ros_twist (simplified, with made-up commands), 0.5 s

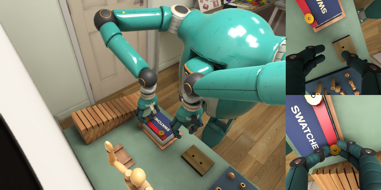R 339 -95 835, 0 0 -100, 96 -29 0, 15, tips 0 -15 144, 12 15 146, -12 19 147. L 313 94 910, 0 1 -100, -87 48 1, 34, tips 0 26 146, 12 -25 147, -12 -25 146. Base. Camera 678 306 1472, -45 -58 -68, -78 62 -1

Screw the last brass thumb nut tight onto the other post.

right_twist: {linear: {x: 0.004, y: 0.004, z: -0.001}, angular: {x: 0.00, y: 0.00, z: -1.71}}
right_gripper: {position: 0.001}
right_thumb: {thumb_x: 0.000, thumb_y: 0.004, thumb_z: -0.002}
right_index: {index_x: 0.000, index_y: -0.004, index_z: -0.002}
right_middle: {middle_x: 0.000, middle_y: -0.004, middle_z: -0.002}
left_twist: {linear: {x: 0.000, y: 0.000, z: 0.000}, angular: {x: 0.00, y: 0.00, z: 0.00}}
left_gripper: {position: 0.034}
left_thumb: {thumb_x: 0.000, thumb_y: 0.000, thumb_z: 0.000}
left_index: {index_x: 0.000, index_y: 0.000, index_z: 0.000}
left_middle: {middle_x: 0.000, middle_y: 0.000, middle_z: 0.000}
cmd_vel: {linear: {x: 0.000, y: 0.000}, angular: {z: 0.000}}
